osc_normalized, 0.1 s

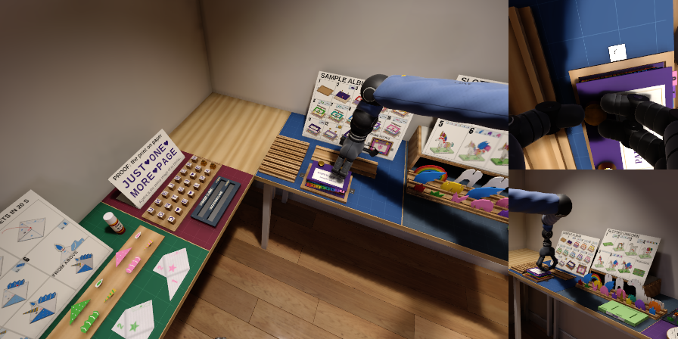R 815 -298 837, 0 0 -100, -83 55 0, 15, tips 0 -21 158, 15 17 160, -15 16 161. Base. Camera 136 0 1588, 66 6 -75, 9 -100 0

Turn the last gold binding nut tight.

[0.000, 0.000, 0.000, 0.002, -0.001, -0.295, 1.00, 0.000, 0.000, 0.000, 0.000, 0.000, 0.000, 0.000, 0.000, 0.000, 0.000, 0.000, 0.000]
